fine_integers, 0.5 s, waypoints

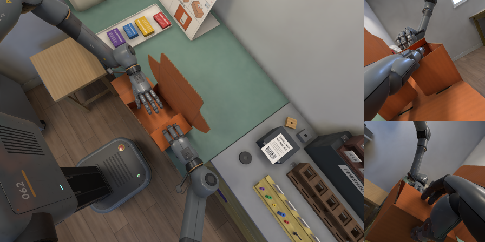R 432 -95 869, 4 62 -78, 5 78 62, 61, tips 16 8 123, 27 85 125, 6 85 125, -16 85 121. L 428 116 792, -14 -48 -87, -5 88 -48, 28, tips 58 -103 74, 33 -142 96, 6 -153 102, -22 -144 97. Base. Camera 377 -180 1595, 18 16 -97, 82 -56 6
43206,-9546,86861,900,29466,10339,6061,1581,761,12314,2700,8454,12458,560,8491,12465,-1597,8456,12070,42771,11600,79204,195,-28969,7461,2786,5795,-10308,7446,3329,-14233,9618,560,-15254,10169,-2185,-14401,9703,0,0,0

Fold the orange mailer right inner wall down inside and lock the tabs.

43784,-9065,86432,933,30396,7318,5806,1681,1061,12414,2683,8478,12457,560,8516,12470,-1596,8548,12071,42372,11924,77271,204,-29040,7294,2764,5843,-10294,7342,3327,-14235,9615,560,-15307,10131,-2097,-14410,9705,-1,0,-6
